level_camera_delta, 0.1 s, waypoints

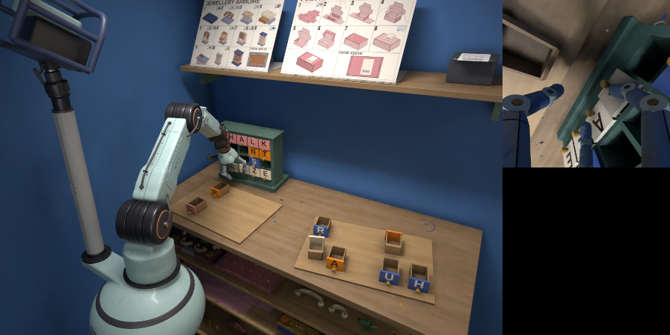R -129 776 1441, 21 93 30, 54 -37 76, 71, tips 0 -43 147, 38 22 147, -38 22 147. Base. Camera 871, -3 47 88, 100 6 0

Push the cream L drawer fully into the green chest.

R506501509500500500500t500501499i500501500m500500500 B500500500
